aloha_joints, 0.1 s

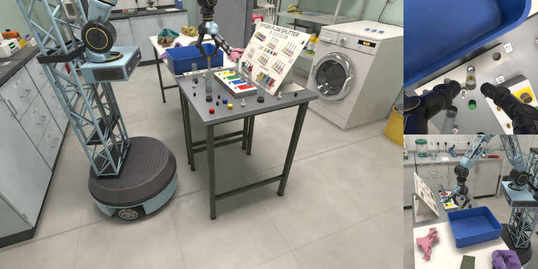R joints -8 25 16 118 -10 39 45, 582 204 923, -1 0 -100, 97 -26 -1, 31, tips 0 -28 176, 30 124 157, 0 26 178, -30 124 157. Torso joints 456. Base. Camera 518 -1096 1290, -1 80 -60, 100 -3 -5
[-0.141, 0.431, 0.276, 2.054, -0.177, 0.685, 0.792, 0.20, 0.000, -0.028, 0.176, 0.030, 0.124, 0.157, 0.000, 0.026, 0.178, -0.030, 0.124, 0.157, 0.456, 0.000, 0.000, 0.000]

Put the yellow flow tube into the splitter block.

[-0.150, 0.452, 0.267, 2.063, -0.187, 0.654, 0.801, 0.16, 0.000, -0.023, 0.176, 0.030, 0.125, 0.157, 0.000, 0.021, 0.178, -0.030, 0.125, 0.157, 0.456, 0.000, 0.000, 0.000]
